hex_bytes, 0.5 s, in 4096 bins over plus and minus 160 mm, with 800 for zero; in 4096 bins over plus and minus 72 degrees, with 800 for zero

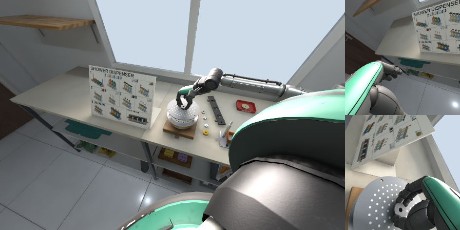R 64 402 448, -2 100 2, -72 -3 69, 21, tips 15 29 124, 24 64 126, 6 67 125, -10 43 56, -22 42 51. L -361 164 127, 0 100 0, 53 0 -85, 96, tips 15 12 123, 21 -106 124, 4 -106 125, -13 -107 122, -28 -104 102. Base. Head -32 45. Camera 555, 1 72 69, 100 -2 0

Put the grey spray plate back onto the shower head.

8037FF8538017FE836EEC800800800800800800800800800800800800800800800800800800800800800000800800800800800800800800800800800800800800800800800800800800
